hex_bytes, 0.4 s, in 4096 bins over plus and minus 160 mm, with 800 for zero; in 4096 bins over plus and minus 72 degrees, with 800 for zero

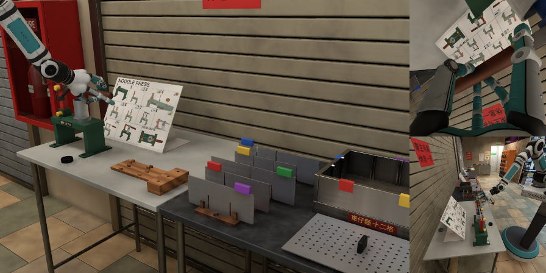R -427 342 1618, 53 53 66, 33 -85 41, 26, tips 0 -24 146, 96 -31 143, 12 15 145, -12 15 146, -98 -32 142. Base. Camera 615, -1 31 95, 100 2 0

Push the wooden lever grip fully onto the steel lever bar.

8807F77F2800800800EDD8008157F48008008008087FE80E800800800800800800800800800
